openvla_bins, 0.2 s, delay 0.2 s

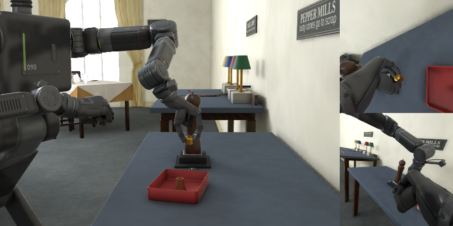R -201 31 1131, 23 65 72, 80 -55 24, 0, tips 21 44 80, 17 48 124, 6 43 75, -10 41 66, -22 39 60. L 56 77 1147, 1 99 14, -93 6 -37, 17, tips 16 -32 123, 24 -65 125, 6 -63 124, -10 -43 56, -22 -42 51. Base. Camera 355, -1 -99 -14

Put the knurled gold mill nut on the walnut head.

128 128 128 128 128 128 0 128 128 128 128 128 128 128 128 128 128 128 128 128 128 128 129 96 132 129 101 124 6 128 128 128 128 128 128 128 128 128 128 128 128 128 128 128 128 128 128
